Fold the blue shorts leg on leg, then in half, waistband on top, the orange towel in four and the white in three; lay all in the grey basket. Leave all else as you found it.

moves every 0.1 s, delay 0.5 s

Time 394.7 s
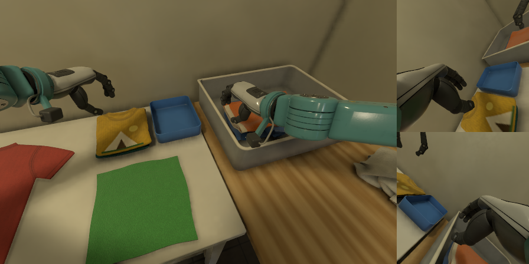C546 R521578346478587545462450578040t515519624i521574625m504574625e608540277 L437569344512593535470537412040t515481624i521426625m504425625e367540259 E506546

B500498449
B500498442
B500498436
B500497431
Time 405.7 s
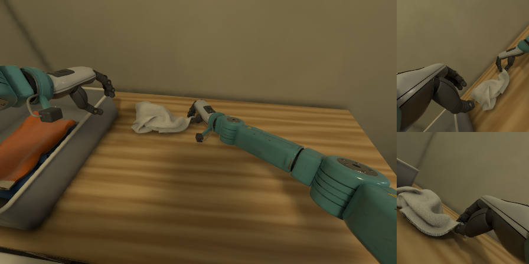C546 R492614380453577544479443579000t515537625i521552626m504552625e565575287 L437569344512593535470537412040t515481624i521426625m504425625e367540259 E506546

hold
hold
Ri498478490
hold
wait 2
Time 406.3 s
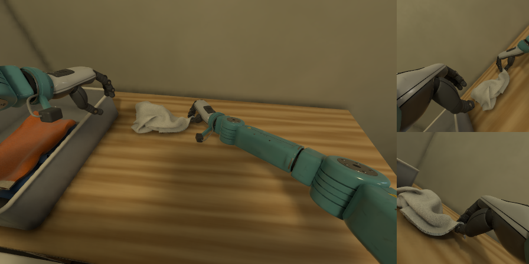C546 R492614381453577544479443579000t514538625i520552626m505551626e565575287 L437569344512593535470537412040t515481624i521426625m504425625e367540259 E506546

R502494498500500499500
R503487495500500498500
R505480493500500497500
R505477491499500496500
R506475490499500496500
R507474489499500496500
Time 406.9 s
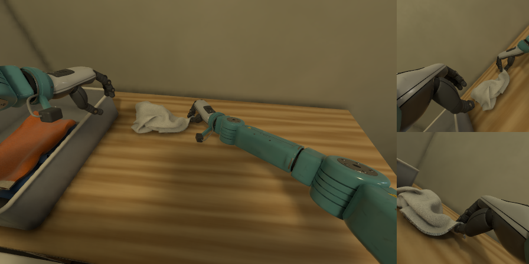C546 R492614381453577544479443579000t516538625i522551626m505550626e565575287 L437569344512593535470537412040t515481624i521426625m504425625e367540259 E506546

R507473488499500496500
R507472488499500496500e517472503
R507472488500502495500e514472503
R507472488501504494500e511474502
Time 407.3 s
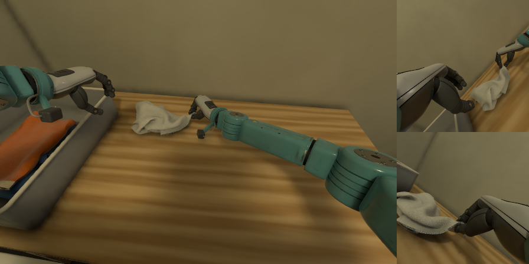C546 R494605377457579543477444580000t516538625i522551626m505550626e574566289 L437569344512593535470537412040t515481624i521426625m504425625e367540259 E506546

R507471487501505494500
R507470485500505493500
R508468484500505493500
R508467484500505493500e506472499
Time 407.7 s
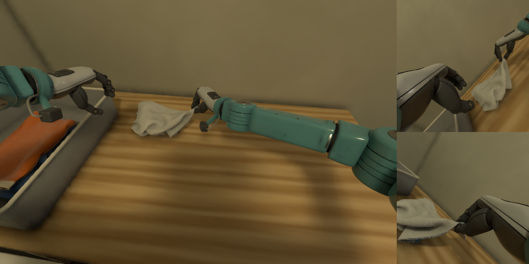C546 R497595373461582543474446580000t516538625i522551626m505550626e580558290 L437569344512593535470537412040t515481624i521426625m504425625e367540259 E506546

R509467484501505493500e504471499
R509466483501505493500e504471498
R509466483501505494500e504472497
R510465483500505494500
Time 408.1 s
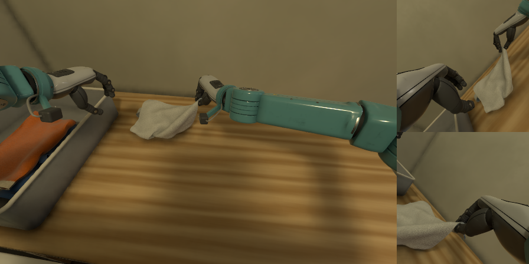C546 R500583367472584546475447581000t516538625i522551626m505550626e585548291 L437569344512593535470537412040t515481624i521426625m504425625e367540259 E506546

R510466483500505493500
R509467483501505493500
R508468483501505493500
R509469483500506493500e497473494
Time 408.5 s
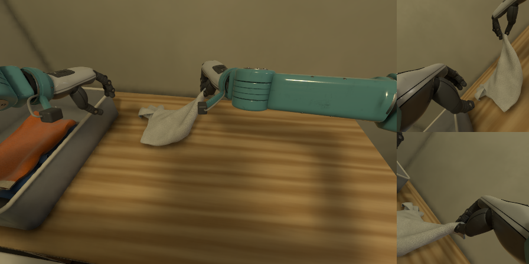C546 R505569360484586549476449582000t516538625i522551626m505550626e587536290 L437569344512593535470537412040t515481624i521426625m504425625e367540259 E506546

R508470484500506493500e497471493
R507471485501505493500
R507473486501505493500
R507475487501505493500
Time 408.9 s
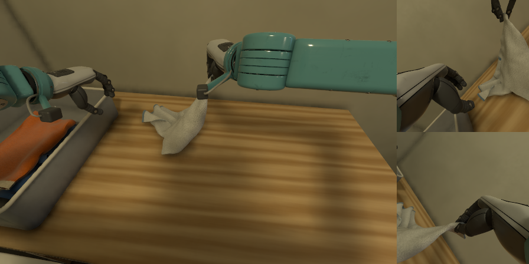C546 R509555353496586550477450583000t516538625i522551626m505550626e588525288 L437569344512593535470537412040t515481624i521426625m504425625e367540259 E506546

R506478488501505493500
R505481489500505494500
R504484492500506494500
R503487494501505494500
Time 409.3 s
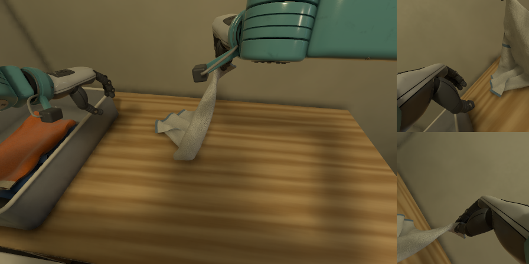C546 R513542346508586551479451585000t516538625i522551626m505550626e587514286 L437569344512593535470537412040t515481624i521426625m504425625e367540259 E506546

R501492496501503496500
R501497498500501498500
hold
hold
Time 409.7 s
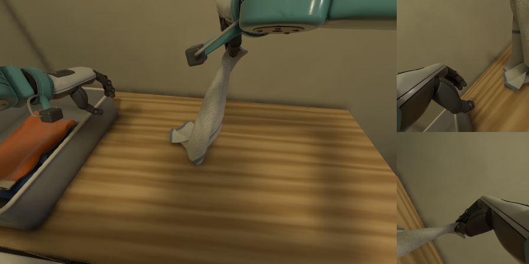C546 R516533341520584551480452586000t516538625i522551626m505550626e584507283 L437569344512593535470537412040t515481624i521426625m504425625e367540259 E506546

hold
hold
hold
hold
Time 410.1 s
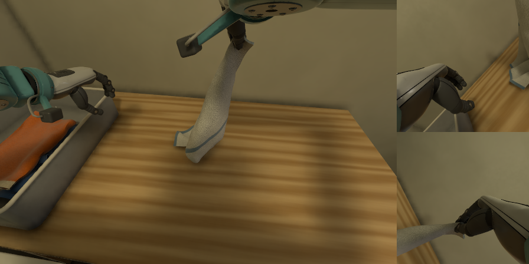C546 R517529339528582550481453586000t516538625i522551626m505550626e582504282 L437569344512593535470537412040t515481624i521426625m504425625e367540259 E506546

hold
hold
hold
hold
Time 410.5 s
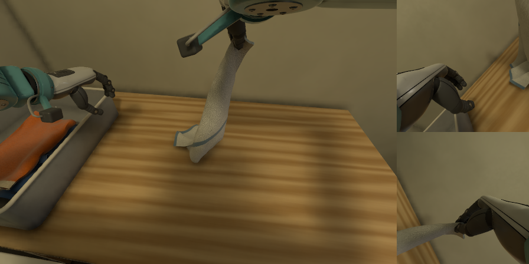C546 R518529339528582550481453586000t516538625i522551626m505550626e582504282 L437569344512593535470537412040t515481624i521426625m504425625e367540259 E506546

hold
hold
hold
hold
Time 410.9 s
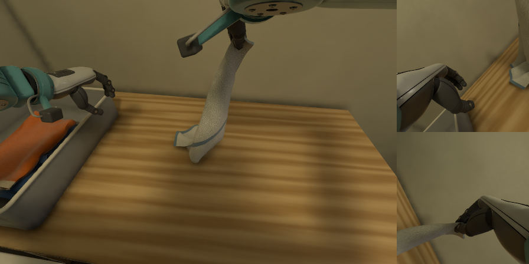C546 R518529339528582550481453586000t516538625i522551626m505550626e582504282 L437569344512593535470537412040t515481624i521426625m504425625e367540259 E506546

hold
hold
R500499500 L500499500
R500496500 L500496500
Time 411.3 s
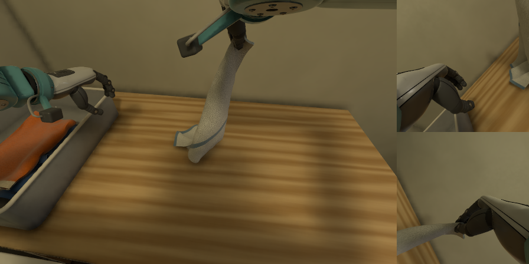C546 R518529339528582550481453586000t516538625i522551626m505550626e582504282 L437569344512593535470537412040t515481624i521426625m504425625e367540259 E506546

R499491499e499501502 L500491499e500496499
R499486499e498500503 L500486499e501491498
R500482499501500500500e498496502 L500482499e501486498
R500479498e498492500 L500479499e502483498
R500476499e497490499 L500476500501500500500e502482498
R500472500e497487498 L500472500e502480499
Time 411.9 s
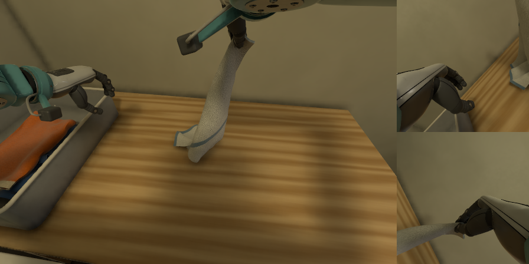C546 R518528339528582550481453586000t516538625i522551626m505550626e582504282 L437568344512593535470537412040t515481624i521426625m504425625e367540259 E506546

R500473500e497487498 L500473500e502481499
R500477500e497486497 L500477500e502482499
R500479500e498486497 L500480500e502482499
R500481500e498486497 L500481500e502483499
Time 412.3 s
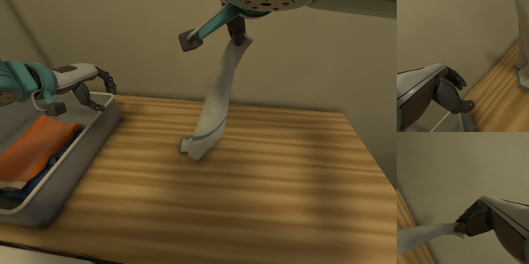C546 R518528342528581551481452586000t516538625i522551626m505550626e582511287 L437568347512593535470538412040t515481624i521426625m504425625e368544262 E506546

R500480500e498486497 L500479500e502483499
R500480500e498486497 L500480500e502482499
R500478500e497486497 L500479500e502482499
R500479500e497485497 L500480500e502483499
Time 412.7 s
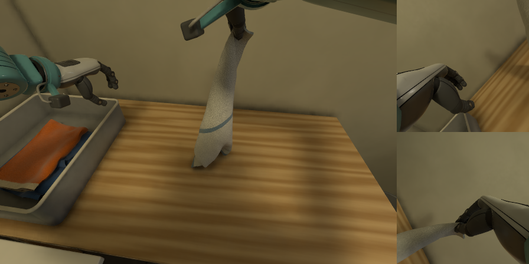C546 R518527347528582551481453586000t516538625i522551626m505550626e581514290 L438567352512592536470538413040t515481624i521426625m504425625e369544266 E506546

R500481500e498485497 L500480500e502483499
R500481500e498485498 L500481500e502482499
R500479500e497485498 L500479500e502481499
R500477500e497484498 L500478500e502481499
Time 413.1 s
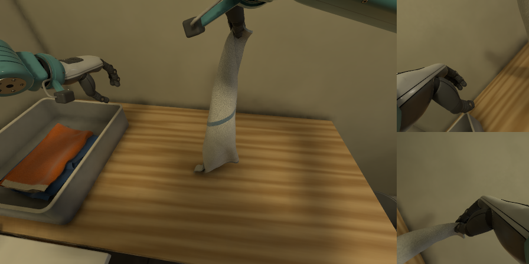C546 R518527349528581551481453586000t516538625i522551626m505550626e580517292 L438567354513592536470538413040t515481624i521426625m504425625e370546268 E506546

R500478501e497483498 L500478500e502481500
R500480501e497485498 L500480500e502483500
R500482500e497487499 L500481501e502484500
R500480500e497486499 L500481501e502483500
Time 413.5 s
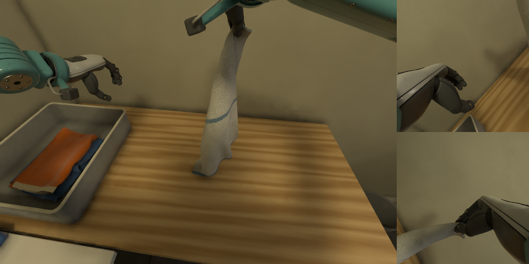C546 R519527352528581551481453586000t516538625i522551626m505550626e580520293 L438567357513592536470538413040t515481624i521426625m504425625e371548271 E506546

R500481500e497486499 L500482500e502483499
R500479500e497485499 L500479500e502483500
R500480500e497486499 L500479500499500500500e502483500
R500479501e496486499 L500479500e502483500
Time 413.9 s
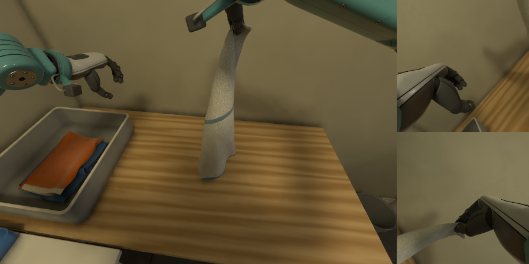C546 R519527355528582551481453586000t516538625i522551626m505550626e579522295 L439567360513592536470538413040t515481624i521426625m504425625e372549273 E506546

R500480501e496486499 L500481500e502483499
R500480500e496487500 L500480500e502483499
R500482500e496488500 L500481500e502483499
R500484500e497490500 L500485500e502485499
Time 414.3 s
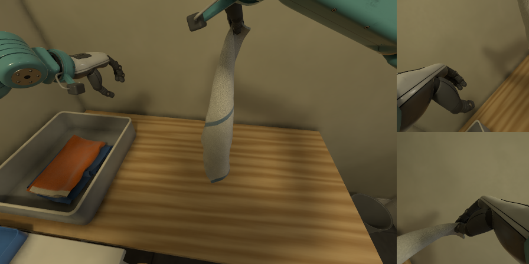C546 R519527357528581551481453586000t516538625i522551626m505550626e578525296 L439567362513593536470538412040t515481624i521426625m504425625e374550275 E506546

R500489500e496496501 L500490500e502491499
R500494500e495502501 L500493501e502497501
R500498501e496505501 Le501502501
hold
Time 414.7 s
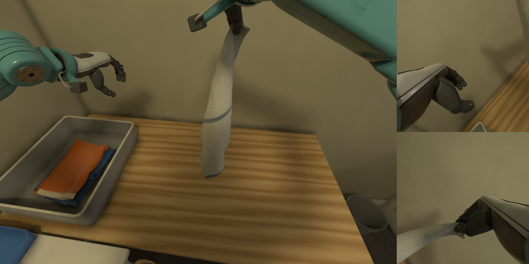C546 R519528359527582551481453586000t516538625i522551626m505550626e577529297 L439568364513593535470537412040t515481624i521426625m504425625e375553276 E506546

hold
hold
hold
L500500500
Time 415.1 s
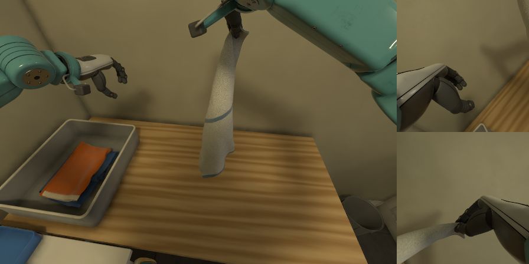C546 R519530360528582551481453586000t516538625i522551626m505550626e576533299 L439570365512593535470537412040t515481624i521426625m504425625e375554277 E506546

R500500500499500500500
hold
hold
hold
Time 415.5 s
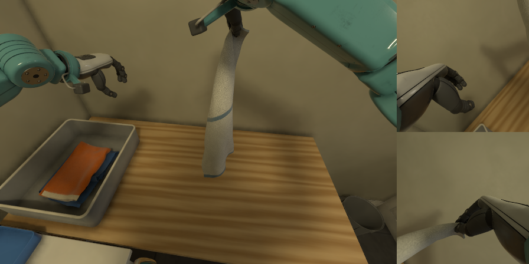C546 R520530360528581551481453586000t516538625i522551626m505550626e575533299 L439569365513593535470537412040t515481624i521426625m504425625e376554277 E506546

hold
hold
hold
hold
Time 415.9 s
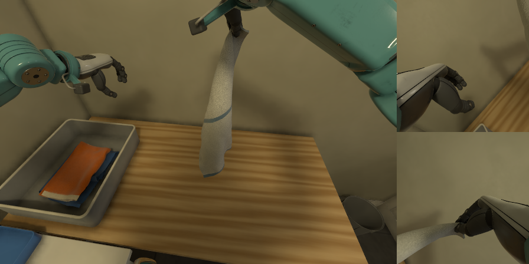C546 R520530360528582550481453586000t516538625i522551626m505550626e575533299 L439570365512593535470537412040t515481624i521426625m504425625e376554277 E506546

hold
hold
hold
hold
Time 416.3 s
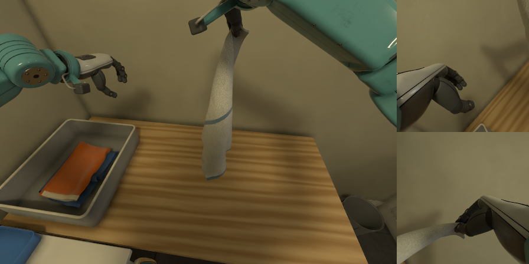C546 R520530360528582550481453586000t516538625i522551626m505550626e575533299 L439570365512593535470537412040t515481624i521426625m504425625e376554277 E506546

hold
hold
hold
hold
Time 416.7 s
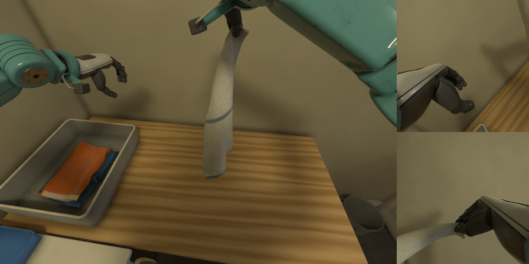C546 R520530360528582550481453586000t516538625i522551626m505550626e575533299 L439570365512593535470537412040t515481624i521426625m504425625e376554277 E506546

hold
hold
hold
hold
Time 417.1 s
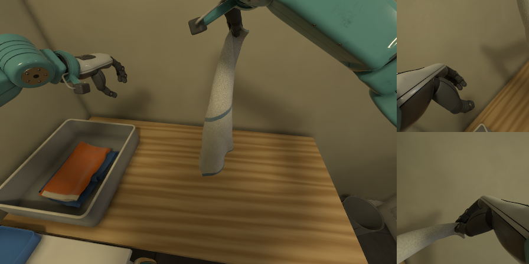C546 R520530360528582550481453586000t516538625i522551626m505550626e575533299 L439570365512593535470537412040t515481624i521426625m504425625e376554277 E506546

hold
hold
hold
hold
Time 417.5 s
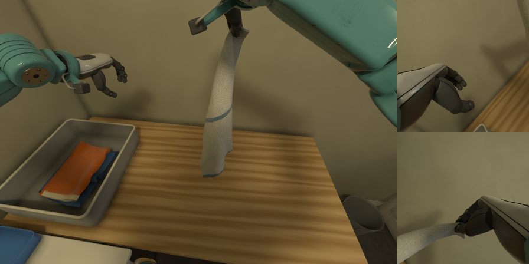C546 R520530360528582550481453586000t516538625i522551626m505550626e575533299 L439570365512593535470537412040t515481624i521426625m504425625e376554277 E506546

hold
hold
hold
hold
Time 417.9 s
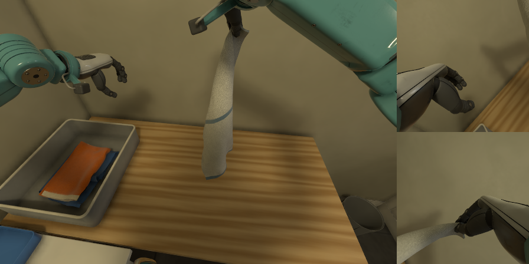C546 R520530360528582550481453586000t516538625i522551626m505550626e575533299 L439570365512593535470537412040t515481624i521426625m504425625e376554277 E506546

hold
hold
hold
hold
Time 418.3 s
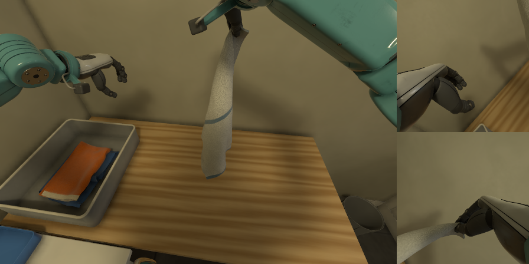C546 R520530360528582550481453586000t516538625i522551626m505550626e575533299 L439570365512593535470537412040t515481624i521426625m504425625e376554277 E506546

hold
hold
hold
hold
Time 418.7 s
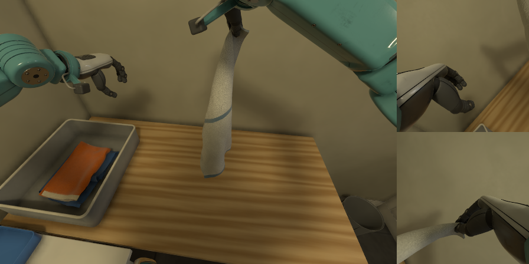C546 R520530360528582550481453586000t516538625i522551626m505550626e575533299 L439570365512593535470537412040t515481624i521426625m504425625e376554277 E506546

hold
hold
R501499498500495500500 L501502499501500500500
R501500496500488500500 L502504498501501499500
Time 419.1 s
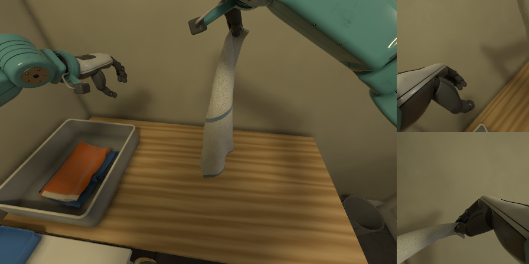C546 R520530360528582550481453586000t516538625i522551626m505550626e575533299 L439570365512593535470537412040t515481624i521426625m504425625e376554277 E506546

R502500495499485500500 L504505497502502499500
R502500495499485500500 L504505496
R501500495499485500500 L504506496502501500500
R500501494499485500500 L504507496502501499500
R501500493499486500500 L505508496502502499500
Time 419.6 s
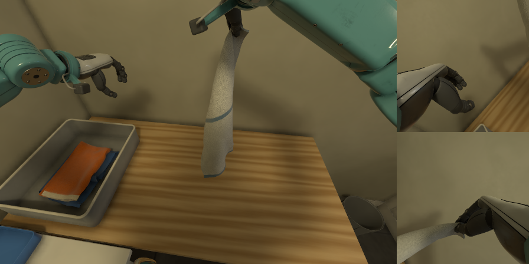C546 R520530360526582551479453586000t516538625i522551626m505550626e576533298 L439570364512593536470538412040t515481624i521426625m504425625e376554277 E506546

R502500493499486500500 L506509496
R502501493499485499500 L506509495502501499500
R501501492499485500500 L506509495502501499500
R501501492499485500500 L506509495502501499500
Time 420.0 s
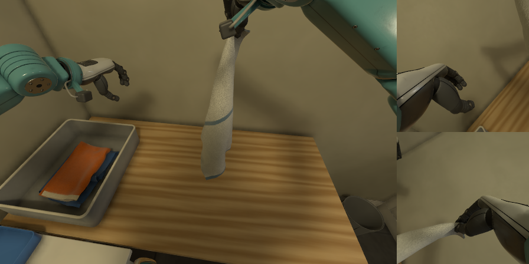C546 R520530358515582555460454580000t516538625i522551626m505550626e584537296 L441572363514592538468540414040t515481624i521426625m504425625e375555275 E506546

R501500492499485500500 L507510495502502499500
R501500492499485500500 L507511495
R501501492499485500500 L507511495501501500500
R501501492499485499500 L507511494502501499500
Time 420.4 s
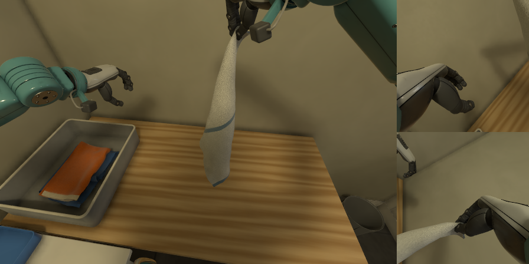C546 R520530354502583556442456568000t516538625i522551626m505550625e592541293 L443576361516590540467544416040t515481624i521426625m504425625e374557273 E506546

R501501492499486499500 L507511494502502499500
R501500491499486500500 L507511494502502499500
R501501491499485500500 L507511495
R501501492499485500500 L507510495502501499500
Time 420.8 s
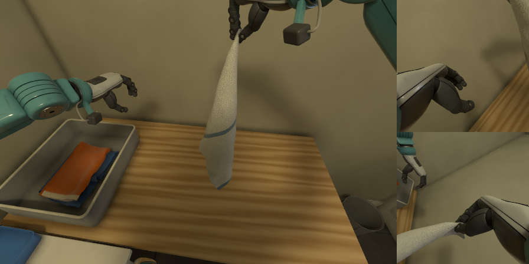C546 R520530351492584554430456557000t516538625i522551626m505550625e595543291 L446580359518589542466546418040t515481624i521426625m504425625e374559272 E506546

R501501493498485500500 L507510494
R501500493498485500500 L507510494502501499500
R500501492499485499500 L506510495502502499500
R500501493499485499500 L506510495
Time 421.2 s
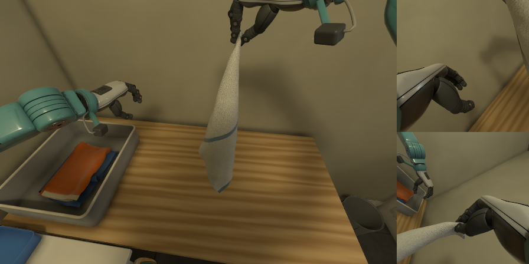C546 R520531347481584550419458541000t516538625i522551626m505550625e599545289 L449584357520588544465548420040t515481624i521426625m504425625e374561271 E506546

R501501494499485500500 L506509495501501500500
R501501494499486500500 L506509496502501499500
R501501494499486499500e495498503 L505509496502501499500
R500500495499485499500e493497504 L504508496502502499500
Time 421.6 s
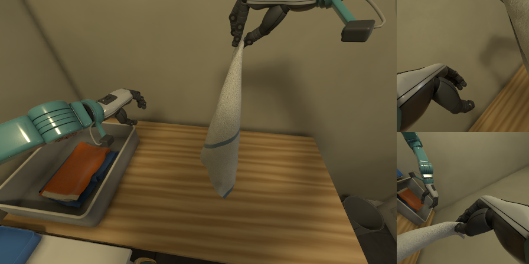C546 R520531344471585543412458523000t516539625i522551626m505550625e599547289 L452589355521586546464551422040t515481624i521426625m504425625e374564270 E506546

R500500495499485500500e492496505 L505506496
R500501496499485500500e490497506 L504507497502501500500
R501500497499485499500e488497506 L504505497502501499500
R500500498499486499500 L503505497502502499500
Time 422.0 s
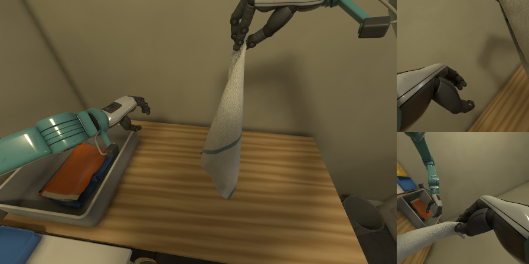C546 R520532341463586535409459504000t516539625i522551626m505550625e597548290 L455593353523585548463553424040t515481624i521426625m504425625e375567268 E506546

R500500498499487499500 L502504498
R500500499499491500500
hold
R500500500
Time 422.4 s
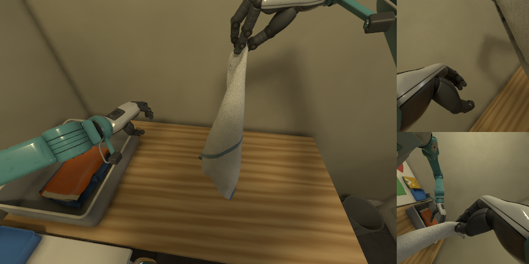C546 R519532338457586525410459485000t516539625i522551626m505549625e594547292 L457596351525583549462555426040t515481624i521426625m504425625e376570267 E506546

hold
hold
hold
hold
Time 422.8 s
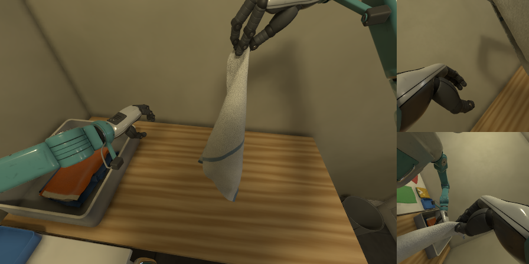C546 R520532337453587516414459469000t516539625i522551626m505549625e589545294 L458597351527582550462557427040t515481624i521426625m504425625e376572266 E506546

hold
hold
hold
hold
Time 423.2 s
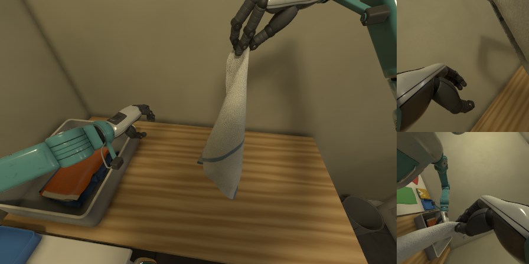C546 R519532337453587516414459469000t516539625i522551626m505549625e589545294 L458597351526582550462557427040t515481624i521426625m504425625e376572266 E506546

hold
hold
hold
hold
